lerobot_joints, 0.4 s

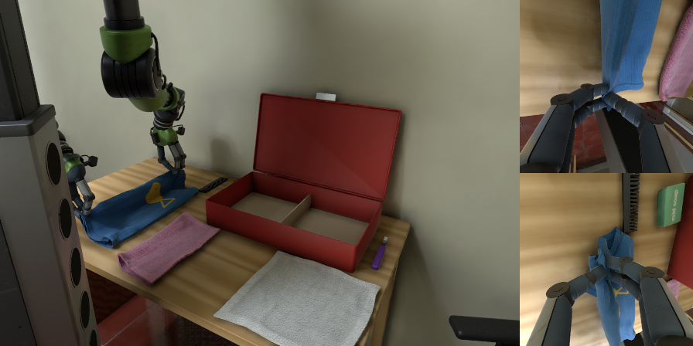R joints 13 1 76 21 -66 115, 443 -302 75, -21 -21 -96, -67 -68 29, 0, tips 0 -7 141, 12 7 144, -12 8 144. L joints -41 -7 76 58 -81 71, 214 -72 72, -20 -21 -96, -67 -68 29, 0, tips 0 6 142, 12 -6 145, -12 -6 144. Torso joints 816. Base. Camera -679 -292 527, 89 -24 -39, -25 -97 2
{"right_j1.pos": 12.9, "right_j2.pos": 1.1, "right_j3.pos": 75.9, "right_j4.pos": 21.3, "right_j5.pos": -66.1, "right_j6.pos": 114.9, "right_grip.pos": 0, "right_thumb_x.pos": 0.0, "right_thumb_y.pos": -6.5, "right_thumb_z.pos": 140.9, "right_index_x.pos": 11.5, "right_index_y.pos": 6.8, "right_index_z.pos": 143.6, "right_middle_x.pos": -11.5, "right_middle_y.pos": 7.8, "right_middle_z.pos": 144.0, "left_j1.pos": -41.2, "left_j2.pos": -6.9, "left_j3.pos": 76.4, "left_j4.pos": 57.7, "left_j5.pos": -81.5, "left_j6.pos": 70.7, "left_grip.pos": 0, "left_thumb_x.pos": 0.0, "left_thumb_y.pos": 5.5, "left_thumb_z.pos": 141.8, "left_index_x.pos": 11.5, "left_index_y.pos": -6.2, "left_index_z.pos": 144.5, "left_middle_x.pos": -11.5, "left_middle_y.pos": -6.3, "left_middle_z.pos": 144.3, "t1.pos": 815.7, "forward.pos": 0.0, "left.pos": 0.0, "turn_left.pos": 0.0}

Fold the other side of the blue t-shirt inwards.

{"right_j1.pos": 7.7, "right_j2.pos": 6.8, "right_j3.pos": 64.4, "right_j4.pos": 17.1, "right_j5.pos": -60.9, "right_j6.pos": 120.0, "right_grip.pos": 0, "right_thumb_x.pos": 0.0, "right_thumb_y.pos": 7.7, "right_thumb_z.pos": 133.4, "right_index_x.pos": 11.5, "right_index_y.pos": -4.8, "right_index_z.pos": 138.3, "right_middle_x.pos": -11.5, "right_middle_y.pos": -4.7, "right_middle_z.pos": 138.7, "left_j1.pos": -34.0, "left_j2.pos": -3.3, "left_j3.pos": 66.0, "left_j4.pos": 59.8, "left_j5.pos": -85.4, "left_j6.pos": 61.0, "left_grip.pos": 0, "left_thumb_x.pos": 0.0, "left_thumb_y.pos": -10.6, "left_thumb_z.pos": 132.7, "left_index_x.pos": 11.5, "left_index_y.pos": 7.2, "left_index_z.pos": 138.1, "left_middle_x.pos": -11.5, "left_middle_y.pos": 7.1, "left_middle_z.pos": 137.7, "t1.pos": 815.7, "forward.pos": 0.2, "left.pos": 0.1, "turn_left.pos": 0.0}
